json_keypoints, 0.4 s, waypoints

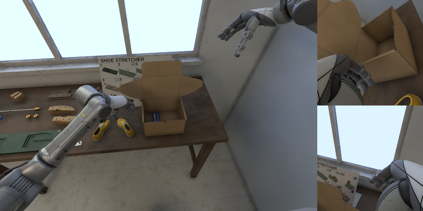R 630 -320 482, 0 50 -87, 100 0 0, 104, tips 9 -10 133, 25 112 135, 6 113 135, -11 113 131. L 628 110 136, 15 8 -99, -48 88 0, 57, tips 13 -14 134, 25 -88 135, 7 -88 135, -11 -88 131. Base. Head -7 49. Camera 133 -10 754, 65 -8 -75, -12 -99 0
{"right": {"points": [629.8, -379.6, 586.3, 568.1, -319.4, 482.4, 691.8, -319.8, 482.3], "thumb": [8.7, -10.1, 133.0], "index": [24.9, 112.4, 134.9], "middle": [6.5, 112.8, 135.3], "ring": [-11.4, 113.2, 131.3]}, "left": {"points": [610.8, 100.8, 253.9, 609.8, 143.7, 135.4, 646.9, 75.9, 135.7], "thumb": [12.6, -14.3, 134.4], "index": [25.2, -87.9, 135.4], "middle": [6.9, -87.6, 135.4], "ring": [-10.8, -87.8, 131.2]}, "base": [0.0, 0.0, 0.000], "head": [-0.118, 0.850]}

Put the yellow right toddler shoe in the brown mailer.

{"right": {"points": [630.2, -380.1, 585.9, 568.4, -320.0, 482.0, 692.1, -320.3, 481.9], "thumb": [8.8, -9.9, 133.1], "index": [24.9, 112.2, 134.9], "middle": [6.5, 112.7, 135.4], "ring": [-11.4, 113.0, 131.4]}, "left": {"points": [612.0, 100.2, 144.7, 611.1, 145.3, 27.0, 652.6, 80.3, 27.1], "thumb": [12.2, -14.3, 134.4], "index": [25.1, -87.3, 136.1], "middle": [6.9, -87.7, 135.4], "ring": [-10.8, -87.9, 131.2]}, "base": [0.0, -0.1, 0.000]}
